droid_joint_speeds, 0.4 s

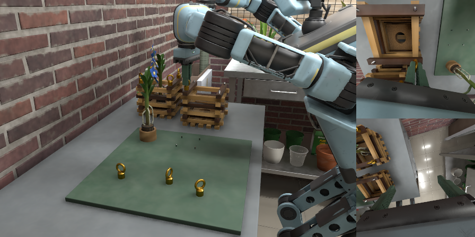R joints 158 41 -104 80 -64 106 -140, 534 -284 287, 0 0 -100, 0 -100 0, 110. L joints 142 17 -98 85 -69 91 53, 529 55 165, 1 0 -100, 23 97 0, 6. Torso joints 358. Base. Camera 253 1066 433, 27 -89 -36, -96 -29 0

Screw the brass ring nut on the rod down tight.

[0.01, 0.00, 0.00, -0.01, 0.00, 0.01, 0.00, 0.00, -0.12, 0.01, 0.18, 0.00, -0.14, 0.13, -2.19, 1.00, -0.003, 0.000, 0.000, 0.000]
